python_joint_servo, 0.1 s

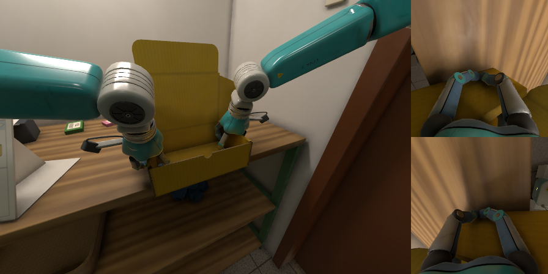R joints 82 49 -101 96 -115 52 130, 533 -208 870, 36 2 -93, -57 80 -20, 25, tips 0 -7 122, 7 0 122, 0 31 121, -28 0 122. L joints 72 22 -81 94 43 -85 -36, 490 42 879, 49 8 -87, 50 79 35, 32, tips 0 8 123, 9 0 122, 0 -37 122, -28 0 122. Torso joints 481. Base. Head -16 28. Camera 161 -24 1103, 85 -24 -46, -27 -96 0
right.servo_j([1.439, 0.855, -1.759, 1.680, -2.000, 0.902, 2.262])
right.gripper.move(0.025)
right.move_thumb(0.000, -0.007, 0.122)
right.move_index(0.007, 0.000, 0.122)
right.move_middle(0.000, 0.031, 0.121)
right.move_ring(-0.028, 0.000, 0.122)
left.servo_j([1.254, 0.389, -1.415, 1.635, 0.750, -1.476, -0.631])
left.gripper.move(0.032)
left.move_thumb(0.000, 0.008, 0.123)
left.move_index(0.009, 0.000, 0.122)
left.move_middle(0.000, -0.037, 0.122)
left.move_ring(-0.028, 0.000, 0.122)
torso.move(0.481)
base.move(0.000, 0.000, 0.000)
head.move(-0.276, 0.485)

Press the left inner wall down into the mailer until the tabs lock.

right.servo_j([1.408, 0.838, -1.771, 1.668, -2.065, 0.883, 2.316])
right.gripper.move(0.023)
right.move_thumb(0.000, -0.006, 0.121)
right.move_index(0.001, 0.000, 0.119)
right.move_middle(0.000, 0.031, 0.122)
right.move_ring(-0.021, 0.000, 0.120)
left.servo_j([1.256, 0.381, -1.414, 1.624, 0.752, -1.468, -0.637])
left.gripper.move(0.000)
left.move_thumb(0.000, -0.015, 0.106)
left.move_index(-0.019, 0.000, 0.099)
left.move_middle(0.000, -0.006, 0.110)
left.move_ring(0.002, 0.000, 0.107)
